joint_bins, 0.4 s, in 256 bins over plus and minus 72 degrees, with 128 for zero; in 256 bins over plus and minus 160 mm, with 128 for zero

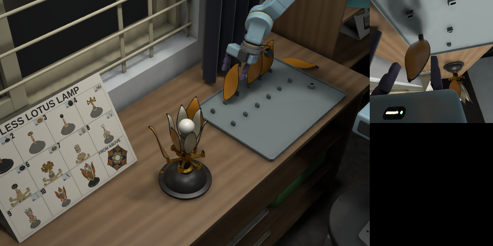R joints 1 58 34 96 -27 31 -63, 572 266 126, 0 36 -93, -100 1 1, 68. Torso joints 532. Base. Camera -189 1396 1139, 49 -55 -67, -73 -68 2

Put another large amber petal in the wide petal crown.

126 131 127 126 128 126 129 215 128 128 128 128
